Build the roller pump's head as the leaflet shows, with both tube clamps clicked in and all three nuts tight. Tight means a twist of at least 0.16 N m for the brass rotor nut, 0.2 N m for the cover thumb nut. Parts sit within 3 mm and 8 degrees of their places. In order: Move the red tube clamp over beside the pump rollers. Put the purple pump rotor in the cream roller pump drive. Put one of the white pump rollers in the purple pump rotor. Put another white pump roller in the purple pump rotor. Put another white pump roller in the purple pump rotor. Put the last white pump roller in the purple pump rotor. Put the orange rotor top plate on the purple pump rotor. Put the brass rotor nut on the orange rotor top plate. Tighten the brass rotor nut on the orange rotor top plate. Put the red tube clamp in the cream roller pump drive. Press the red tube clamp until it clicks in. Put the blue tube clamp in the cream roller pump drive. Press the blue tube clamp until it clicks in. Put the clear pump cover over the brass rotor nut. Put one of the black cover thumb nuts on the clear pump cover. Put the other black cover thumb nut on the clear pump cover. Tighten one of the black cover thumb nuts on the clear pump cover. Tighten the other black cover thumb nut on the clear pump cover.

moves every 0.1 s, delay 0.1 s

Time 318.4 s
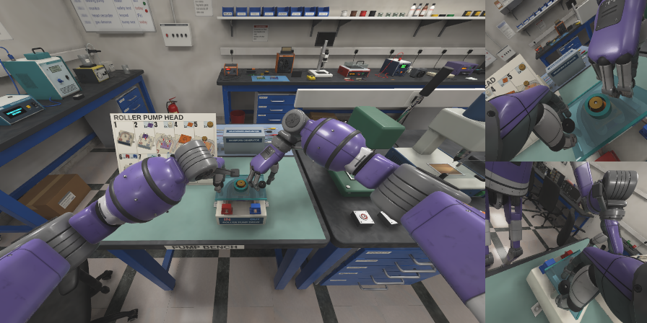C541 R517607341499600499414499448030t515524624i523569625m506569625r490540566e573560295 L480606340501600500506500400031t515477624i524431625m506431625r490459566e418580280 E500541

Rt500501500i500495500m500495500 L501500499500482501500t499497500i500504500m500505500
R501500500501497499500t500499500i500495500m500495500 Lt499497500i500504500m500505500
Ri500495500m500495500 Li500504500m500501499
Rt500501500i500499500m500499500 L500501500499500501500t500497500i501500500m500500499
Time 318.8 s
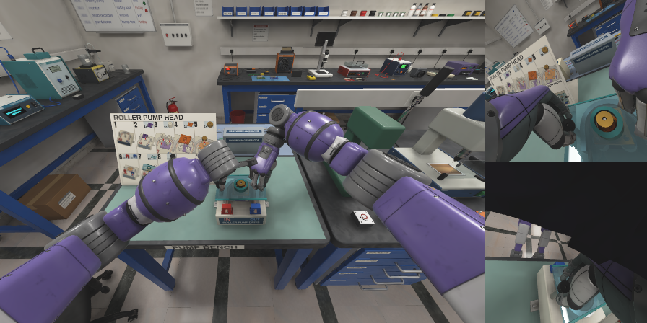C541 R517606341499600499437498422022t515526625i524563626m506563625r490540566e563557299 L480606341500600501540501408022t515472624i524436625m507436626r490459566e427582283 E500541

R500501500500500499500t500511498i499495498m500496498r500500499 Li500502500m499504499
Rt502522493i498490496m500491495r500500497 Lt501487497i499507498m499510497r500500498
R500500501500501500500t503530488i498485494m499486493 L500500500500501500500t502477492i498513496m499515495r500500497
R500500501500509500500t503529489i498486495r500500497 L500500500500509500500t503473489i497515494m499516493
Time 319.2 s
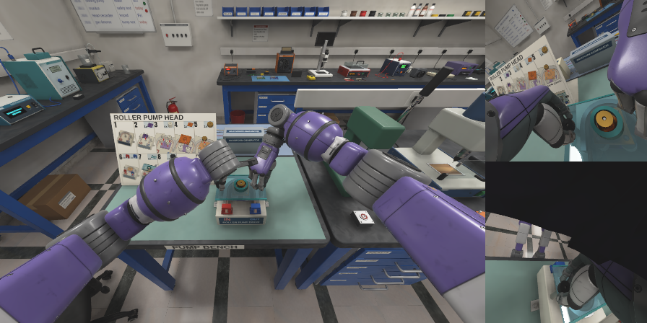C541 R517606341500600499437499422018t515528624i523561625m506562625r490540565e563557299 L480606341500600500540500408019t515471624i524437626m506437626r490459565e427582283 E500541

R500500500500520500500i498485495m499486494r500500497e522505494 L500500499500520500500t503473490i498514495r500500497
R500500500500526500500 L500500499500527500500t501479493i498511496m500512495r500500497
R500500500500528500500i497485494r500500497 L500500500500528500500t499477492i498513496m500513495e474490494
R500500501500529500500 L501500500500529500500t498474490i497515495m500513494r500500497
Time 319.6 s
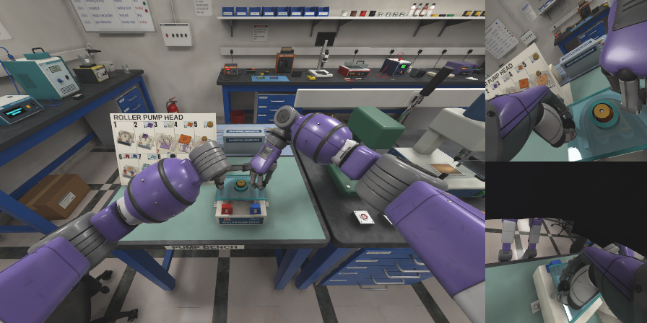C541 R517606341500600499421500439017t515529624i524561625m506561625r490541561e570558297 L480606341499600500518501402017t519470624i524438625m505439625r490459561e421581281 E500541

R500500501500529500500t503524491i497487495m500489495r500501497 L502500500499529500500t497472489i498517494
R500500501500528500500t503526491m500488495r500501497 L503500499499529499500m500511495r500499497
R500500501500528500500t503528489i498485495m499487494 L503500499500529499500t496473489
R500500501500529500500r500501498 L502500499500529499500t495474489
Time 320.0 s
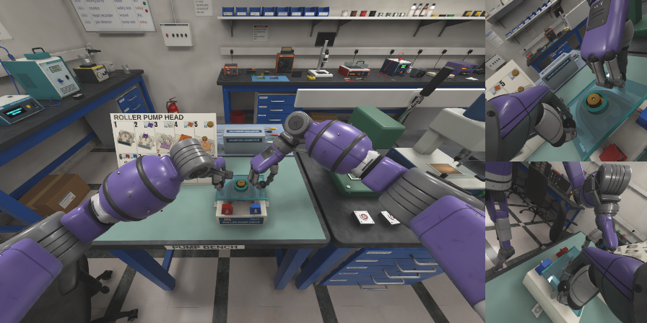C541 R517606341500600499403500476017t515529624i523561625m506561625r490541558e581562291 L480606341499600500477500403014t520469624i525437626m505441625r490459558e412577279 E500541

R500500501501528501500 L503500499500529500500t494474489r500499499
R501500502501522501500t504529489i497487495r499501499e516499490 L503499499500523500500
R501500502500515500500 L503499499499516499500t492475489r500499499
R501500502500511500500 L504500499499512499500
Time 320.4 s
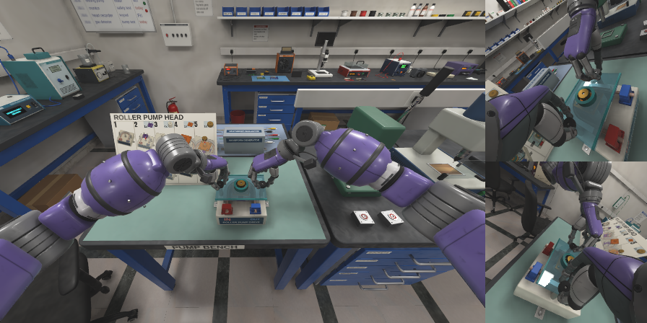C541 R517606341499600499401499513016t513529624i524559625m505561625r490542556e589563285 L480606341499600501443500418014t521468624i525437626m505442625r490458556e407573277 E500541

R501500502501510500500 L504500499500511500500
R501500502501510500500 L504499498500511500500
R501500502500510500500t506529489m500486494 L504499498499511500500t490474489m501508496
R501500503500509499500 L504500498499511499500
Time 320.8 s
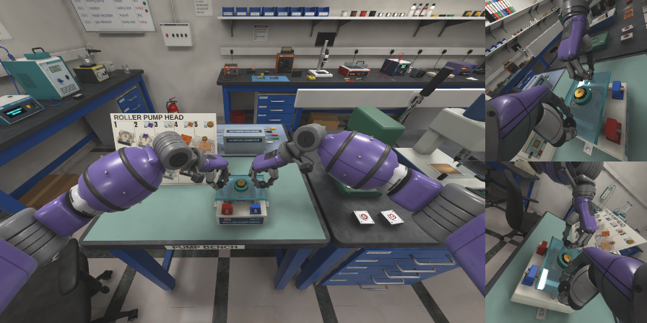C541 R517606341499600499404499528016t513529624i524559625m505561625r489543556e591563283 L480606341499600501432500427014t521468623i525437626m505443625r490457556e406572278 E500541

R501499503500509499500 L504500498500511499500
R501500500500497500500 L501500500500496500500
Lt488474489i496518493
hold
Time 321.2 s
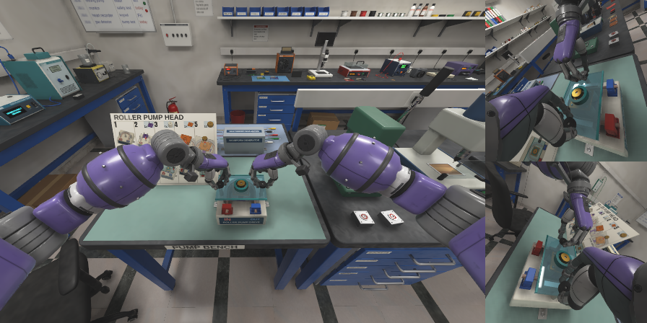C541 R516606340499600499405499532016t514529624i524559625m505562625r489543556e592564283 L480606341500600501429500430014t520468624i526437626m505442625r490457556e406571278 E500541

Rt507528489
hold
Rt503515496i499494498m500493497 Lt494486495i498509497m500504498
Rt499500500i500500501m500499500 Lt501500500i500501500m500501500
Rt498499500i500501500m500501500 Lt500501500i500499500m500499500
Rt499498500i500501500m500501500 Lt500501500i500498500m500498500
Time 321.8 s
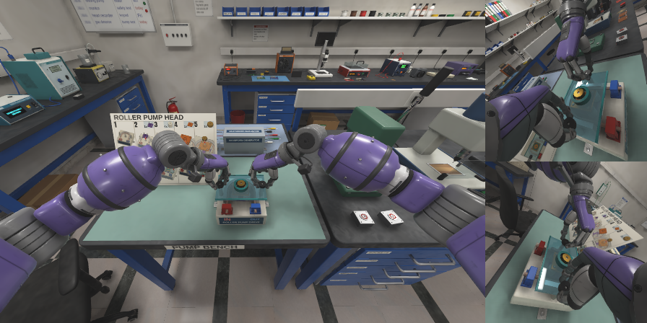C541 R516606340499600499405500532017t515529624i524560625m505562625r489543556e592563283 L480606341500600501430500429016t519470624i526436626m505442625r490457556e406571278 E500541

Rt499498499i500502499m500502499 L501500499t499501500i500498500m500497500
Rt499498500i500503500m500503500 Lt499502500i500497500m500496500
Rt500493500i500511500m500509500r500499504 Lt497508500i499493500m501487500r500501504
Rt500495500i499510500m501507500r501498506 Lt497508500m501486500r500501505
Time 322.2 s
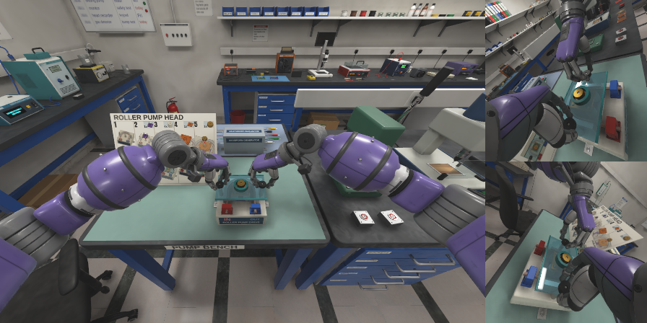C541 R517607341499600499405500532022t514526624i524562625m505565625r489543556e592563283 L480606341500600501429500429021t519472624i526434626m505439625r490457556e406571278 E500541

Rt501497500i499507500r501497507 Lt497505500i499496499m501489500r500501506
Rr500499506 Lt498501500m501498500r500501505
Rr500500504 Li499500500r500501505
hold
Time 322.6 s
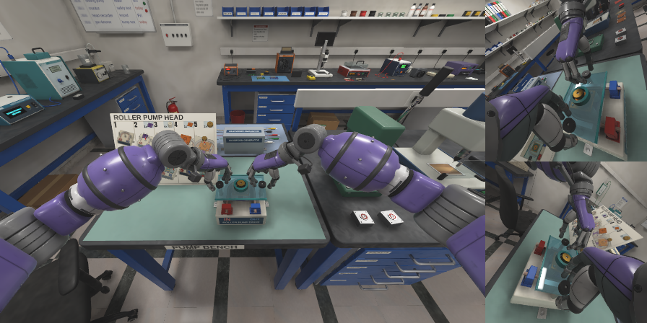C541 R517607341499600499405500532035t515522624i523572625m506572625r490540564e591563283 L480606341500600501429500429036t516479624i525428625m506427625r490459563e406571278 E500541

hold
R500500500500501501500r500500501 Li500501500
R500500500500500501500
R500500500500485500500
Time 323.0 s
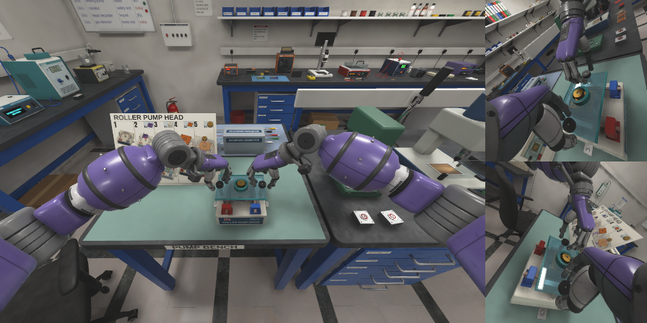C541 R517607341499600499405499532035t515522624i523572625m506572625r490540566e592564283 L480606341500600501429500429035t515478624i524428626m507428625r490459566e406571278 E500541

R501500501501468500500
R501499502501459500500
R501500501500457500500
R500499501500456500500
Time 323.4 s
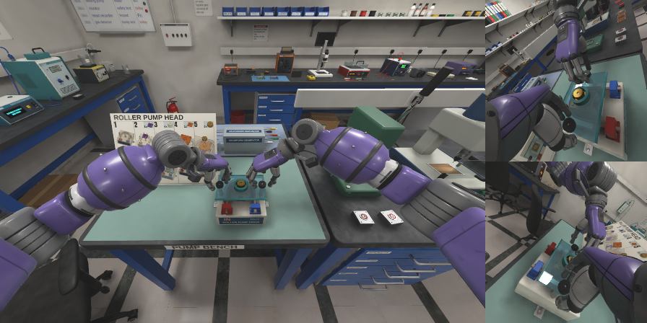C541 R517607341499600499400499496035t515522624i523572625m506572625r490540566e586563287 L480606341499600501429500429035t515478624i524429626m507428625r490459566e406571278 E500541

R499500500500457500500t500502500i500497500m500498500
R499500500501457500500t500504500i500495500m500496500
R500500500501459500500t500504500m500496500
R500499500501474500500t500504500i500495500m500496500
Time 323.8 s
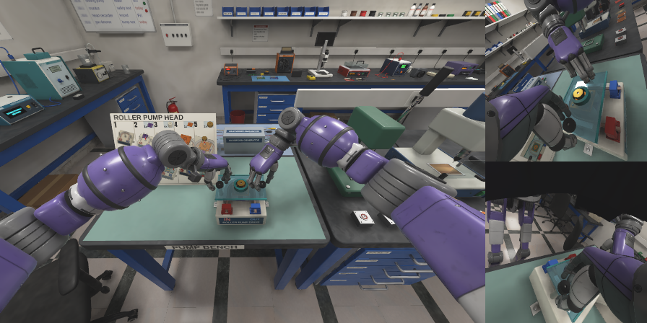C541 R517606341498600499421498438031t515523624i523569625m506570625r490540566e569559296 L480606341499600501429500429035t515478624i524429626m507428625r490459566e406571278 E500541

Rt500503500i500495500m500496500
Rt500503500i500495500m500496500
R501500501500502499500t500503500i500495500m500496500
R500501501500511499500t500504500i500499500m500495500
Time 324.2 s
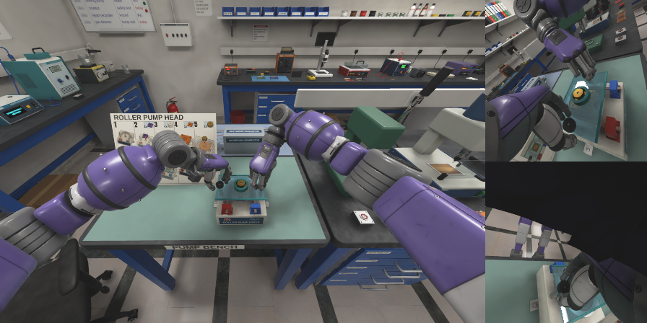C541 R517606341498600499437498422022t515527624i523564626m506565625r490540566e563557299 L480606341500600501429500429035t515478624i524429626m507428625r490459566e406571278 E500541

R500501501500522500500t501500500i500498499m500499500e524505493
R501501500500527500500t501510497i499492497m500496498r500500499
R501500500499529500500t502521493i498487496m500492496r500500497
R500500500499529500500t504528489i497484495m499487494
